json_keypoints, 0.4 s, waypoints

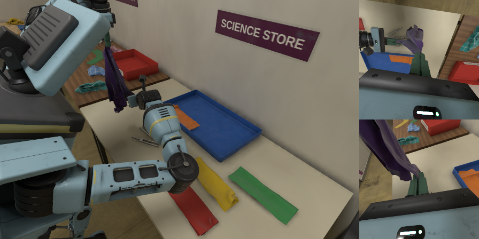R 503 98 206, 17 87 -46, 98 -18 2, 2. L 469 213 436, 0 0 -100, 18 98 0, 2. Base. Camera 119 -638 714, 53 58 -62, 75 -66 2
{"right": {"points": [482.4, -6.4, 261.4, 491.8, 100.1, 205.9, 513.2, 96.2, 206.3]}, "left": {"points": [468.9, 213.2, 556.3, 471.1, 223.5, 436.3, 467.2, 202.3, 436.3]}, "base": [0.0, 0.0, 0.000]}

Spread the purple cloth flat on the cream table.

{"right": {"points": [473.8, -40.5, 326.1, 478.3, 53.0, 250.4, 498.1, 50.2, 250.7]}, "left": {"points": [468.5, 228.2, 545.3, 470.4, 237.8, 425.3, 466.8, 218.2, 425.3]}}
